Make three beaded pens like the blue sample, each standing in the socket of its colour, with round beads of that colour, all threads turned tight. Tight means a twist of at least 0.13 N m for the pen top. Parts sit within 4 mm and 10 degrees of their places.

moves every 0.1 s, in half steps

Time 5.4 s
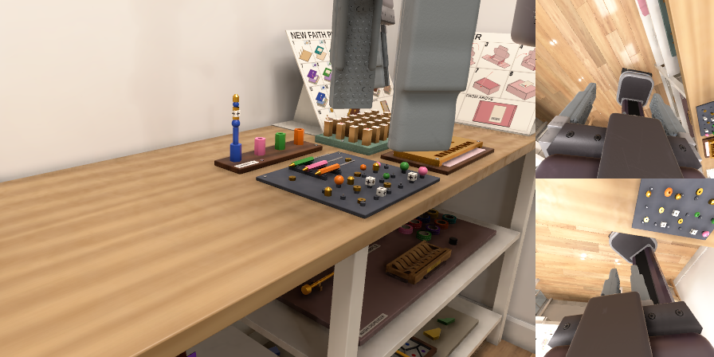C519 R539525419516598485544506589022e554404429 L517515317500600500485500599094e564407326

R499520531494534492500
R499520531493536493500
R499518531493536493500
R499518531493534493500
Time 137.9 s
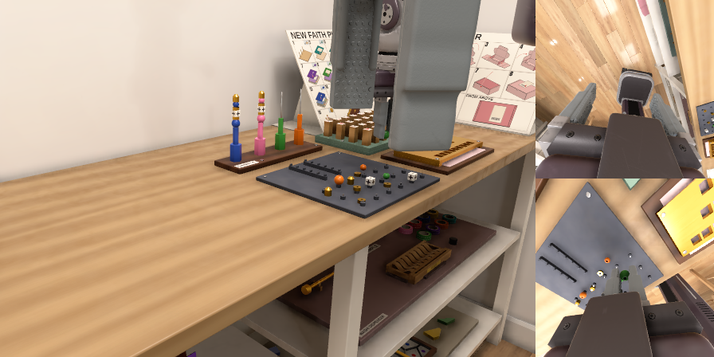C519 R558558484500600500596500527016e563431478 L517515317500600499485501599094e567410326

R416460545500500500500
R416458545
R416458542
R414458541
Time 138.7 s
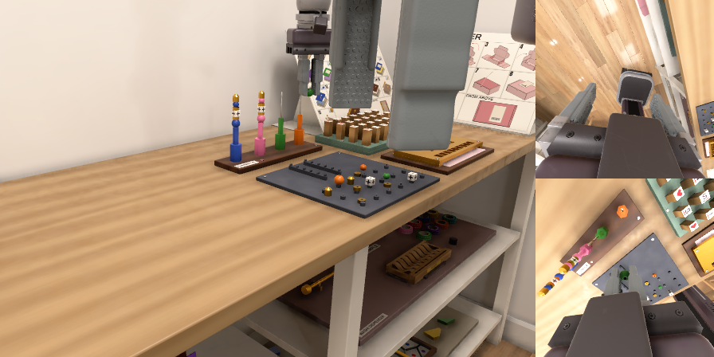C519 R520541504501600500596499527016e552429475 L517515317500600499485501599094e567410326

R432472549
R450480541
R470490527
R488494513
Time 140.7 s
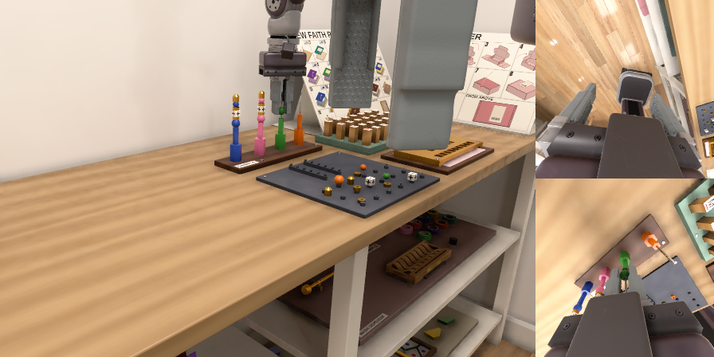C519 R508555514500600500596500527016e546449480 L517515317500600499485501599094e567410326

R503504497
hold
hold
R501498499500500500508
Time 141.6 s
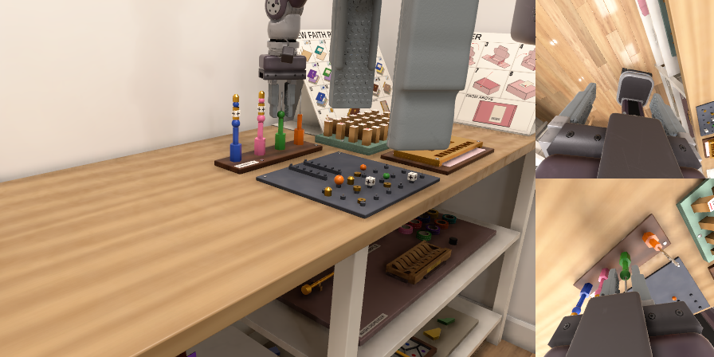C519 R508556513500600500596500527024e546450480 L517515317500600499485501599094e567410326

R508494483
R514494461500500500496
R524496438500498500500
R533500422500494500500
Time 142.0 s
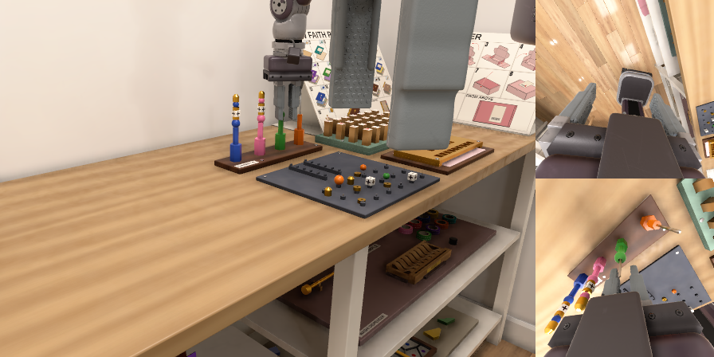C519 R511556504500600500596500528020e546445477 L517515317500600499485501599094e567410326

R542508412500490500500
R549516407500486500500
R552520407499484499500
R551520408499484499500
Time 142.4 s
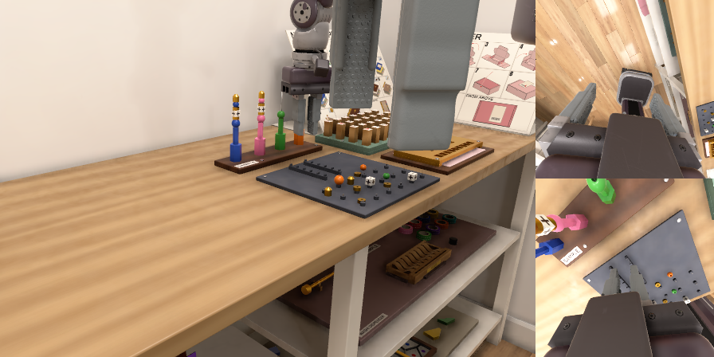C519 R521560484500600501592500538020e545438469 L517515317500600499485501599094e567410326

R551520408499484499500
R551520408499484501500
R552520407499484501500
R552520407499484499500
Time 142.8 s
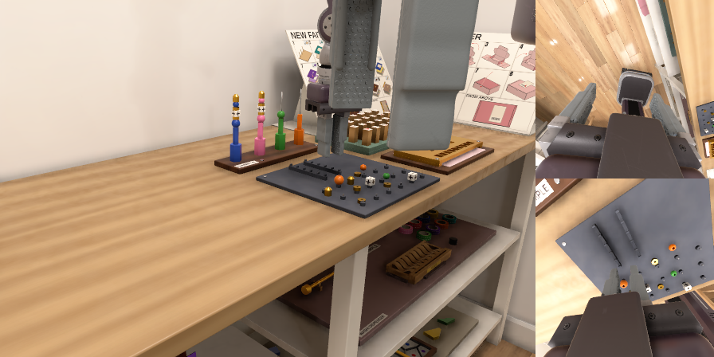C519 R532564464500600500587500549020e543438460 L517515317500600499485501599094e567410326

R548518414499484499500
R543518423500486500500
R535514440500490500500
R525508461500492500500
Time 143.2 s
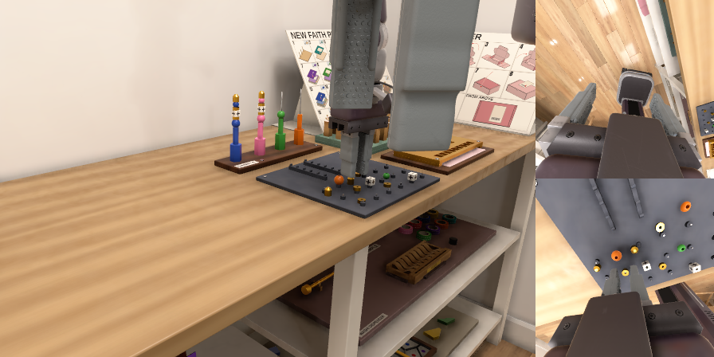C519 R540568449500600501582499557020e540440450 L517515317500600499485501599094e567410326

R513502480
hold
hold
Re478500512
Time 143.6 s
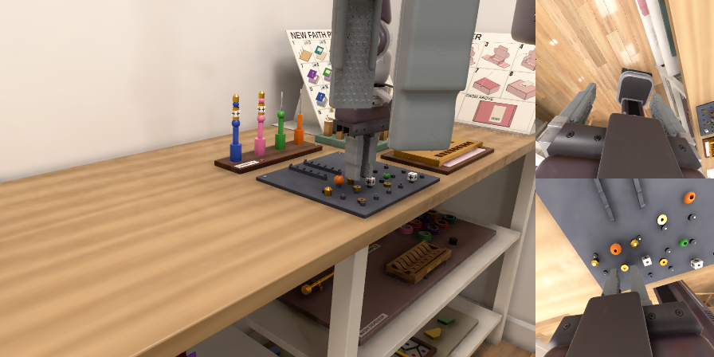C519 R541568448500600501581500558020e540441448 L517515317500600499485501599094e567410326

Re476500511
Re481502509
hold
R501502499e487504505 Le500502500
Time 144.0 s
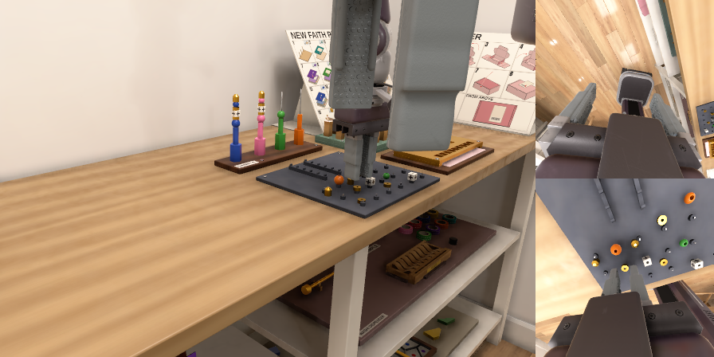C519 R541568448500600500581500558020e539441449 L517515317500600500485501599094e567410326

R503510500
R503520500
R503526500
R501522499
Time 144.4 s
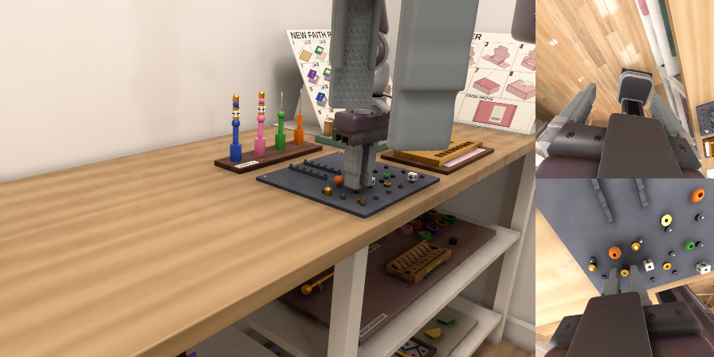C519 R541573448500600500581499558020e536445449 L517515317500600499485501599094e567410326

R501512499
hold
hold
hold
R501498501499500501490
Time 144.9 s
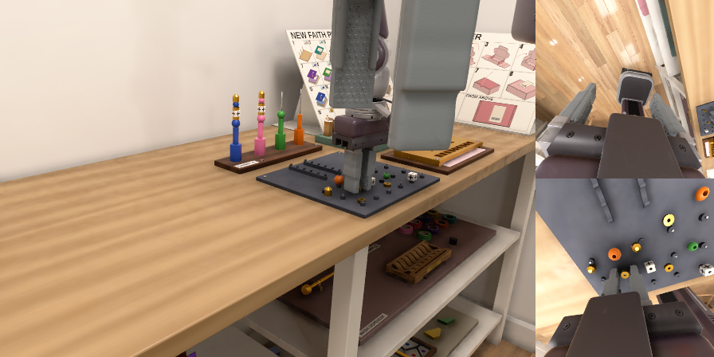C519 R541574448500600500581500558020e536447449 L517515317500600499485501599094e567410326

hold
R503498500500500500497
hold
R501498499
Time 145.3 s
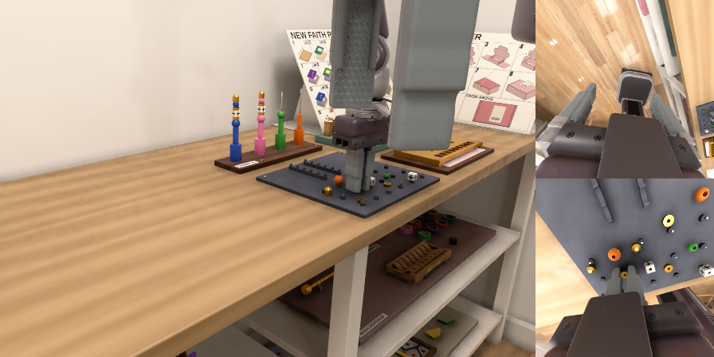C519 R541574448500600500581500558013e536447450 L517515317500600499485501599094e567410326

hold
hold
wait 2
R503480500
R500460503
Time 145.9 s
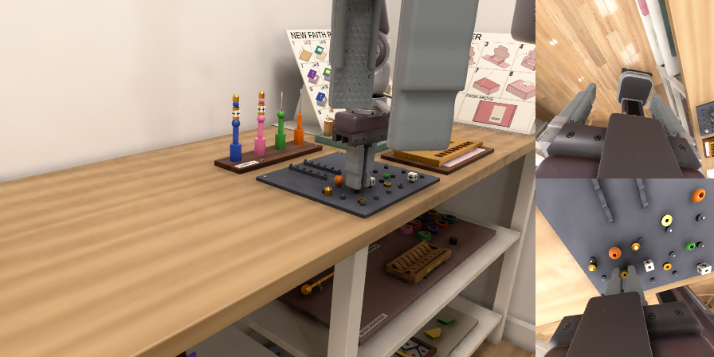C519 R541573448500600500581500558013e536445450 L517515317500600499485501599094e567410326

R493444520
R482436543
R472440567
R466452582
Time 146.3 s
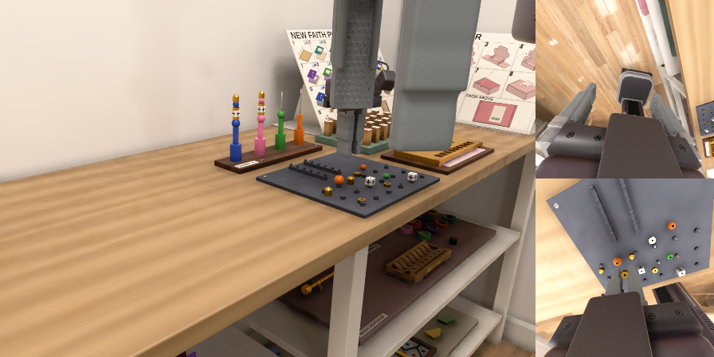C519 R537559459500600500581500558013e541433455 L517515317500600500485500599094e567410326

R462460590
R461460591
R461458591
R462456592
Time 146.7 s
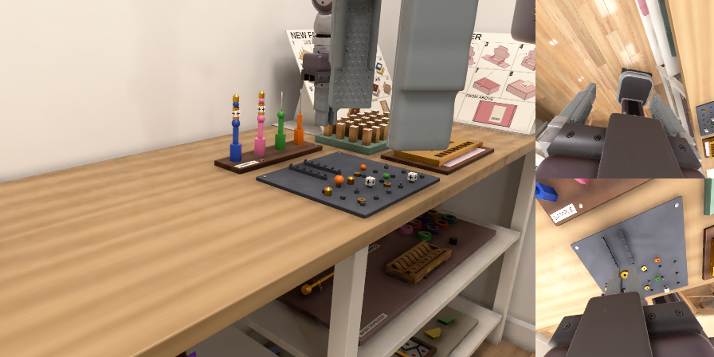C519 R528550479500600499581500558013e547427465 L517515317500600500485500599094e567410326

R462458590
R462460590
R460460588
R458460588
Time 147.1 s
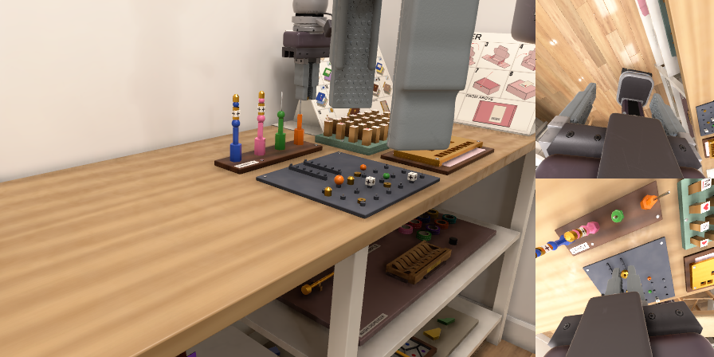C519 R519542498500600499581500558013e550427472 L517515317500600500485501599094e567410326

R453464582
R451470572
R459480552
R472488531
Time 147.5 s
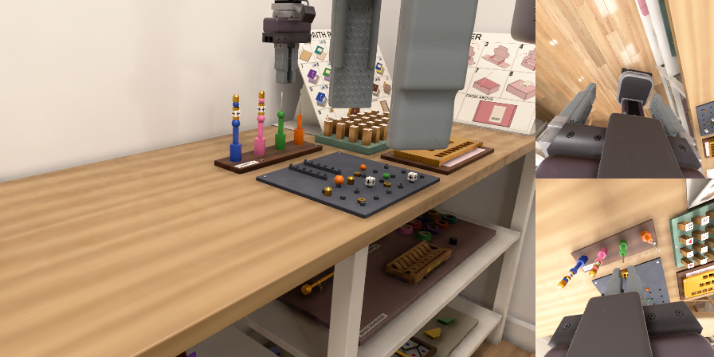C519 R509537512500600500581500558013e549433477 L517515317500600499485501599094e567410326

R485494513
hold
hold
hold
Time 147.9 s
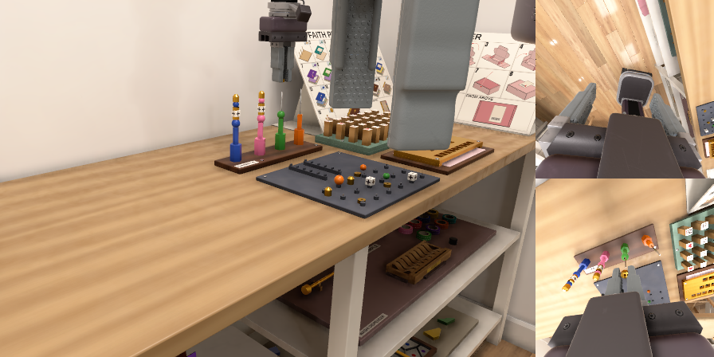C519 R508536513500600500581500558013e548434478 L517515317500600499485501599094e567410326

R504510498
R504522498
R504524498
R504516498
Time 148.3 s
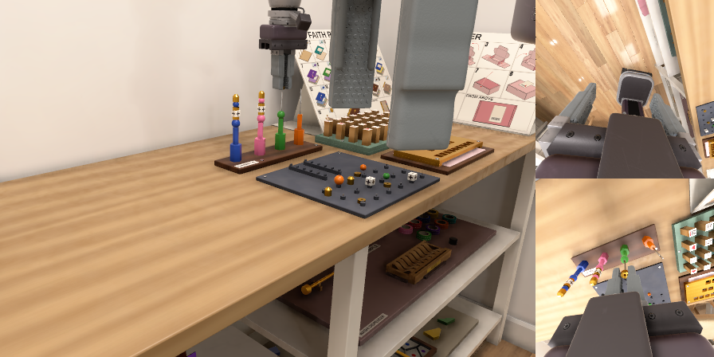C519 R508540514500600500581500558013e548437479 L517515317500600499485501599094e567410326

R504514498
R504516498
R501528499
R501538499
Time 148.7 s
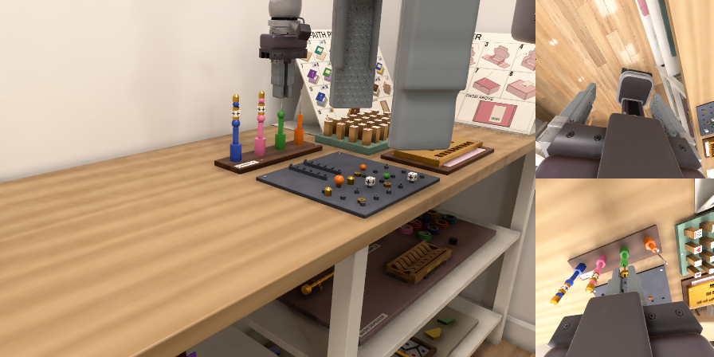C519 R508547513500600500581500558013e547441479 L517515317500600499485501599094e567410326

R503540497
R501532499
R501516499
hold
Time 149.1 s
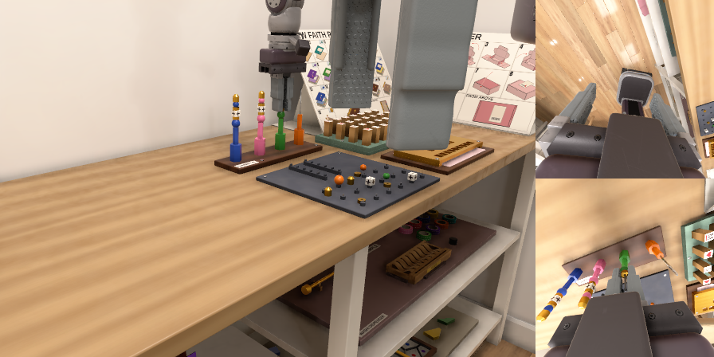C519 R508553514500600500581500558013e546446480 L517515317500600499485501599094e567410326

hold
hold
R503498500500500500510
R503498500500500500507
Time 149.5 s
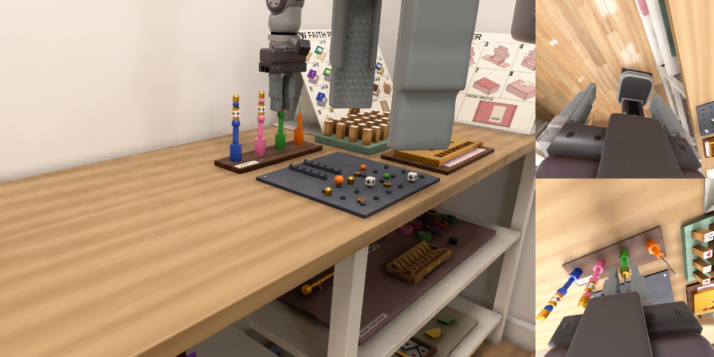C519 R508553514500600500581500558021e546446480 L517515317500600499485501599094e567410326

hold
hold
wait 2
R512496484
R524494468
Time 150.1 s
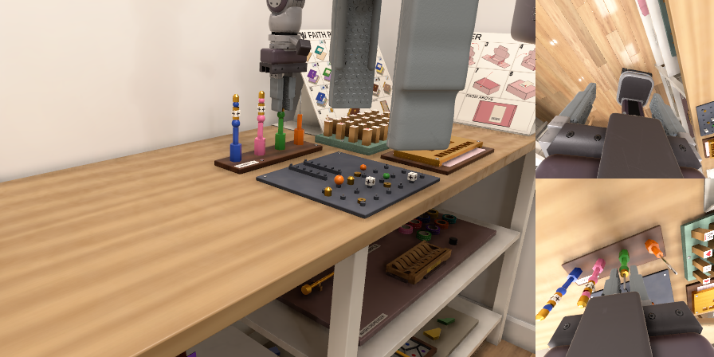C519 R509552512500600500581500558020e546445480 L517515317500600499485501599094e567410326

R537496447
R548502433500496500500
R554512422500494500500
R558522418500492500500
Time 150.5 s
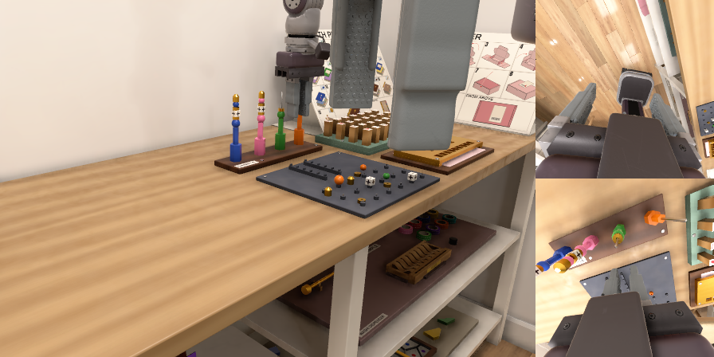C519 R518554499500600501580500560020e547437475 L517515317500600499485501599094e567410326

R558526418499490499500
R558526418499490499500
R557526416500492500500
R560526416500492500500
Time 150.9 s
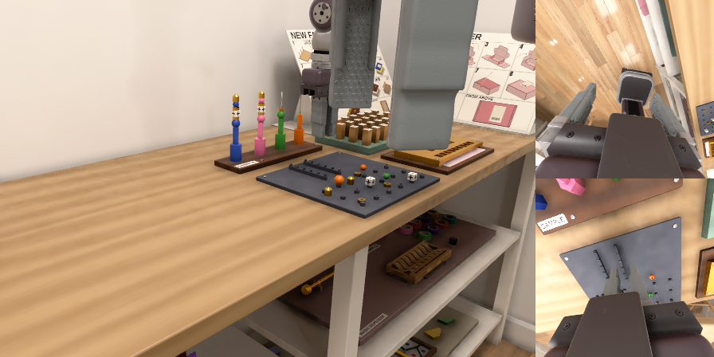C519 R530560482500600501576500565020e547435470 L517515317500600499485501599094e567410326

R558526415499490499500
R557524416499490499500
R557524422500492500500
R553522429500492500500
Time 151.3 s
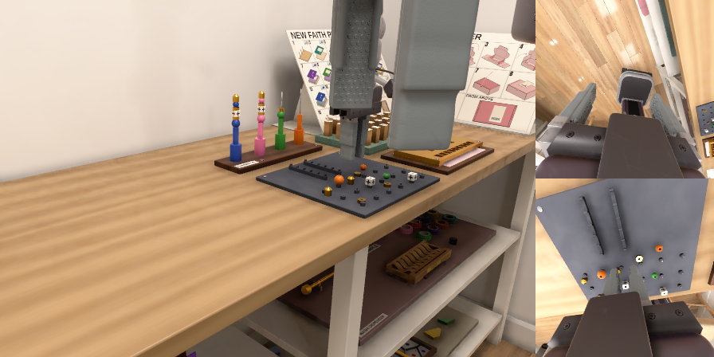C519 R543566464500600500571500570020e544438463 L517515317500600499485501599094e567410326

R538516446
R524510465499496501500
R515506481
hold
